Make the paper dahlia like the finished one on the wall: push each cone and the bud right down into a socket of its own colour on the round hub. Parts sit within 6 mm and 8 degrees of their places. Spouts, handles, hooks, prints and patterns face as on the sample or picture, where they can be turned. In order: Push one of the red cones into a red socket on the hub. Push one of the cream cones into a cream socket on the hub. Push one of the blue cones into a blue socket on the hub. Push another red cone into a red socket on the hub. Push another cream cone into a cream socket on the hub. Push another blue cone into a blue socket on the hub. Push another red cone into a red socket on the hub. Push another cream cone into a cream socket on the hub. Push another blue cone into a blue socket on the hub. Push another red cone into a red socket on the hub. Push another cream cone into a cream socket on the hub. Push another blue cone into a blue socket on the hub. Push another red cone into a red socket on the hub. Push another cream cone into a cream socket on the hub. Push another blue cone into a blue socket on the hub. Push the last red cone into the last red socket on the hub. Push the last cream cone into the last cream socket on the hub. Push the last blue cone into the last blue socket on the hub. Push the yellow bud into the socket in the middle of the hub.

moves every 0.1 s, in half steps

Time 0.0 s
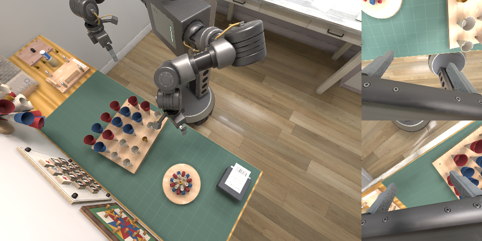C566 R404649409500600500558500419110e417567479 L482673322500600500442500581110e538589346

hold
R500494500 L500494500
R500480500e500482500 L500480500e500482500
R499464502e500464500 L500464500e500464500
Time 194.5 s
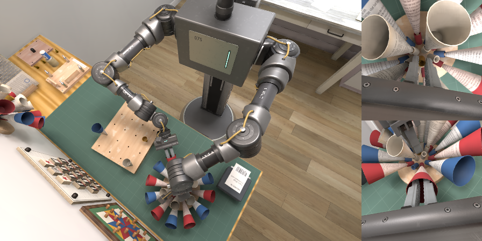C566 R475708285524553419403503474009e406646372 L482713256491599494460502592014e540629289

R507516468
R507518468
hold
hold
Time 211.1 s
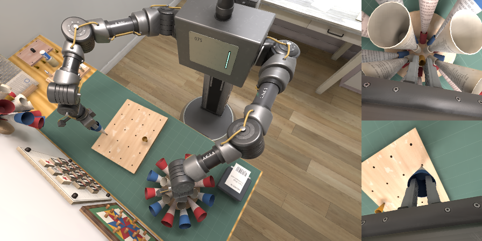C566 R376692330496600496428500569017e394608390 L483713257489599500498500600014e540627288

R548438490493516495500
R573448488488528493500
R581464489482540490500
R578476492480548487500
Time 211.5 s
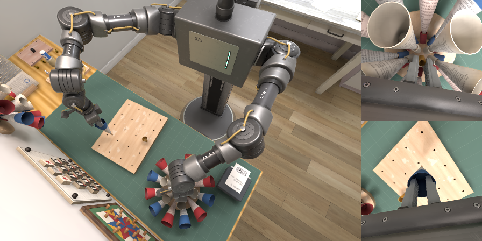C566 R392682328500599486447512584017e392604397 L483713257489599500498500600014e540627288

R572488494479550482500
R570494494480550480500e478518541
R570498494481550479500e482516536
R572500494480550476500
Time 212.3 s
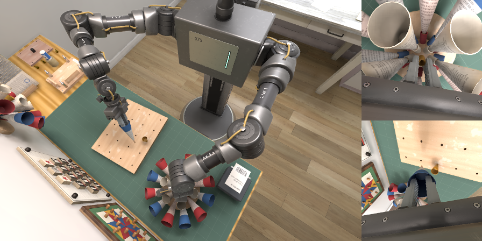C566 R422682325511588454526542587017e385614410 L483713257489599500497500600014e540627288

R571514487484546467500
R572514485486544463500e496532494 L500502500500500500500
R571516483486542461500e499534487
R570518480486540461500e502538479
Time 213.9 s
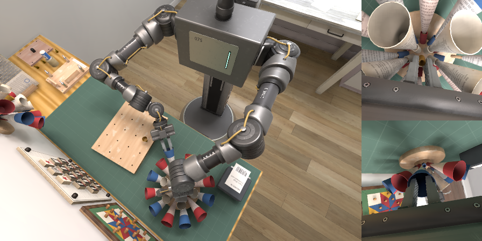C566 R471702297523557421596500528017e398653384 L483713257489599500497500600014e540627288

R500500500500500500500
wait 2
R504500500500502500500
R509500500498504499500
R515502500498508499500
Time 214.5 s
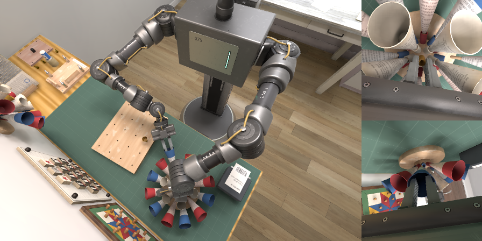C566 R472702297522556420596499526017e399654383 L483713257489599500497500600014e540627288

R520502500497512497500
R520504498497512497500
R517506496496512498500
R511506494498510499500
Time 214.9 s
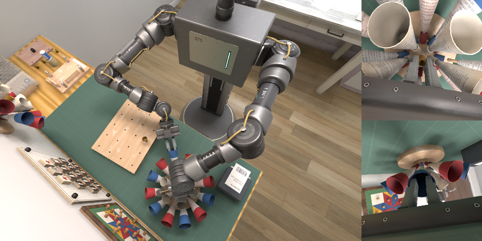C566 R476703296516554417598498518017e402658379 L483713257489599500497500600014e540627288

R507506490
R504508486
R503510484
R501510483
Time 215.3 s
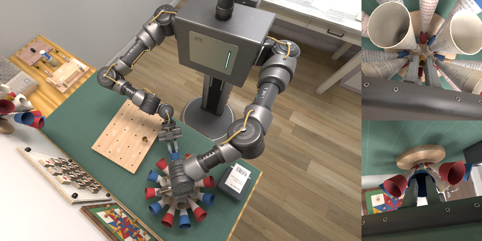C566 R477705293514554417599498516017e405660377 L483713257489599500497500600014e540627288

R504510482
R503510484
R502508486
R502506486
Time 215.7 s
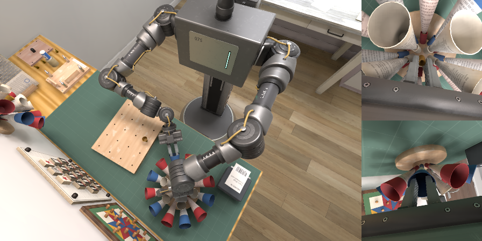C566 R477707290514554417599498516017e406661376 L483713257489599500497500600014e540627288

R502504486
R502506481
R503508477
R503512473e509502489
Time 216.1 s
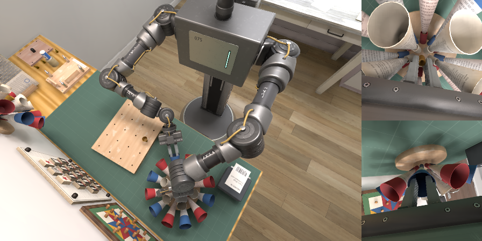C566 R478707290515554417599498516017e407661376 L483713256489599499497501600014e540627288

R504512471e512502488
R502514470e514506489
R503516469e514508489
R502516470e511506490
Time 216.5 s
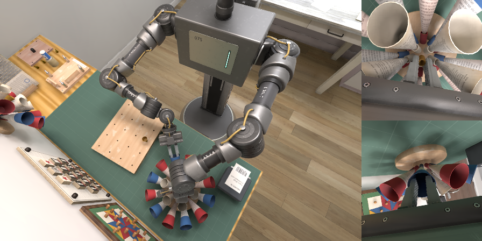C566 R478706289515554417599498516018e407661375 L483713255489599498496502600014e540627288

hold
R501514478
R498510488
R499506497
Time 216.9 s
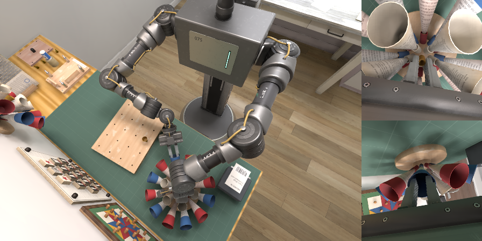C566 R478706289515554417599498516018e407660375 L483713255489599498496502600014e541627288

R498504504500502500494
R498502506
R498500506500500500496
R498498504 L496502509
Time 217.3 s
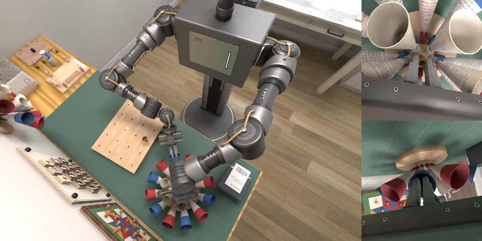C566 R478707289514553417599498515006e406661376 L483713255489599499497501600014e541627288

R498498504500500500497
hold
hold
R502500501 L498502506
hold
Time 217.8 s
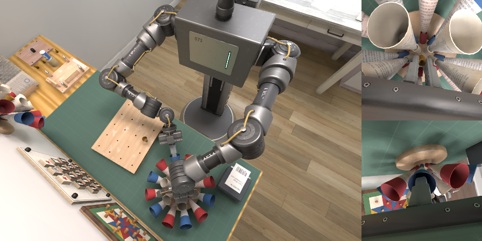C566 R478707290514553417599498515000e406661376 L483713256490599499497500600014e540627288

R500500500
hold
hold
R497494512 L498502504500500500510
R495484526 L500498500500500500507
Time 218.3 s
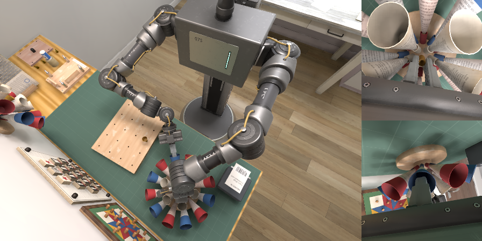C566 R477706292514554417599498515000e406661377 L483713256490599499497501600014e540627288

R487474545501496507500e477470514
R480468555502492516500e474452510
R477472549502486531500e481438498
R473480536503478547500 L503498499
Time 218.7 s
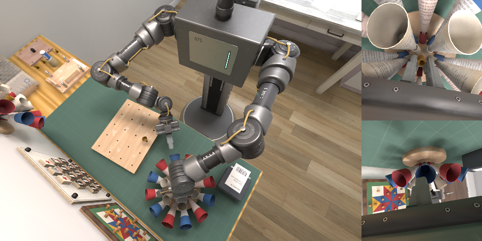C566 R473699302511556418596515524000e401652379 L483712256490599499497500600021e540627288

R473484527506474555500 L503486499
R474490524508472558540 L504472500
R472490520508470558540 L506448501500498500500
R472490520510468557540 L508426501500496500500
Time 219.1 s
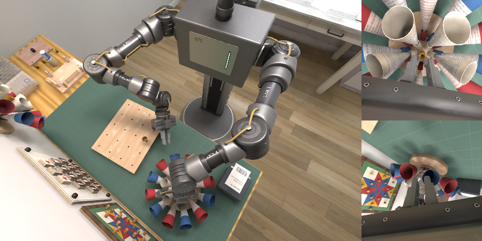C566 R467697307504563423574550545019e403636373 L484704255489599499496501600021e542622288

R470492518511468555532e519430478 L508408501500492500500
R469494515511468555500 L510400502500488500500e514422508
R469494515514466554500 L512402498500484500500e511422514
R469496515516464553500 L512404498500484500500e505428518
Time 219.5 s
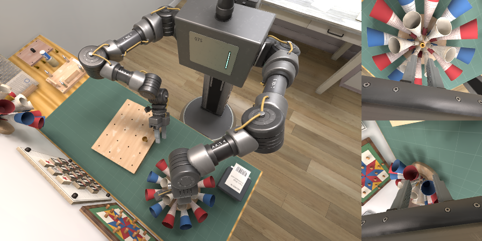C566 R461695311495570429535568565044e406623370 L486683256489599498486501599021e546607289

R468496514516464553500 L513418495501486498500e507442518
R468498514516464548500 L517444492501490498500
R468500512517464547500 L527476483500492500500
R467500510519462547500 L539504476500492500500
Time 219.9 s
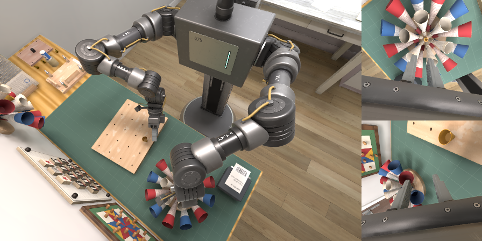C566 R453695314487575435490564576044e408616369 L491673253490599497478501598021e548598291

R468502508520460548500 L561520465500488500500
R468502508521460546500e517458496 L577526459500486500500
R468504508522460545500e517456496 L586522457500484500500
R466504507523460543500e509474500 L590516459500484500500
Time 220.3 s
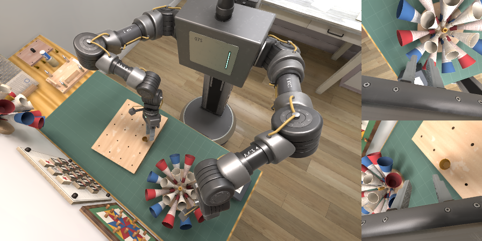C566 R446696315479579443447540575044e410609369 L508678244490599496468501595021e561601285

R466506507524458541500e504486502 L584510462500488500500
R465510506526458540500 L572506466500492500500
R461516505524462535500 L552500475
R459522504521466531500 L536500483
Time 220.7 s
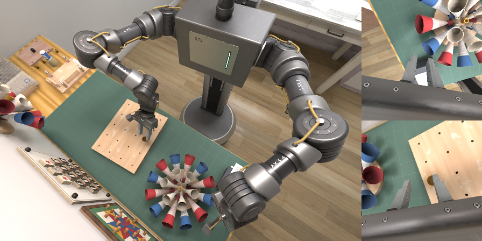C566 R438699316472582451419508559044e410607370 L522679237490599496463500593021e574602282

R469526502514478519500 L517500492
R482526501505490509500
R493518501
R497506501500500500500
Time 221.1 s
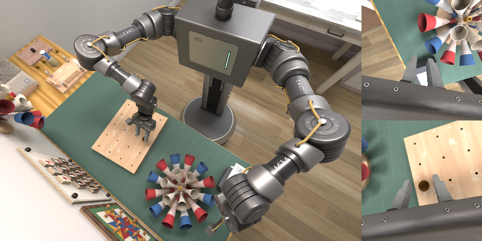C566 R434703317470583452415500553044e409611370 L523679237490599495463501593021e575602281

hold
hold
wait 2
R500504500
R502510501
